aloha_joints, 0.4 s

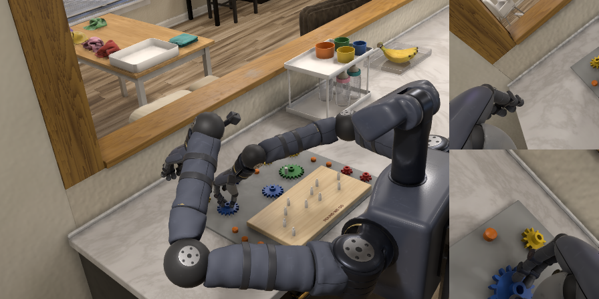R joints 80 30 -89 86 -130 64 -119, 652 -100 35, 0 0 -100, 100 8 0, 13, tips 15 31 124, 24 58 126, 6 60 125, -10 40 63, -21 39 57. L joints 103 43 -68 104 77 -95 51, 540 159 320, 0 0 -100, -99 13 0, 96, tips 15 12 123, 21 -106 124, 4 -106 125, -13 -107 122, -28 -104 102. Torso joints 726. Base. Camera -274 998 1109, 55 -66 -52, -80 -59 -10
[1.794, 0.747, -1.187, 1.822, 1.339, -1.658, 0.894, 1.00, 0.015, 0.012, 0.123, 0.021, -0.106, 0.124, 0.004, -0.106, 0.125, -0.013, -0.107, 0.122, -0.028, -0.104, 0.102, 1.404, 0.517, -1.557, 1.503, -2.265, 1.124, -2.083, 0.14, 0.015, 0.031, 0.124, 0.024, 0.058, 0.126, 0.006, 0.060, 0.125, -0.010, 0.040, 0.063, -0.021, 0.039, 0.057, 0.726, 0.000, 0.000, 0.000]

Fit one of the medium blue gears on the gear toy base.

[1.795, 0.747, -1.186, 1.824, 1.339, -1.658, 0.895, 1.00, 0.015, 0.012, 0.123, 0.021, -0.106, 0.124, 0.004, -0.106, 0.125, -0.013, -0.107, 0.122, -0.028, -0.104, 0.102, 1.428, 0.537, -1.548, 1.549, -2.248, 1.159, -2.076, 0.00, 0.016, 0.040, 0.122, 0.023, 0.053, 0.124, 0.006, 0.056, 0.123, -0.010, 0.040, 0.059, -0.021, 0.040, 0.053, 0.726, 0.000, 0.000, 0.000]
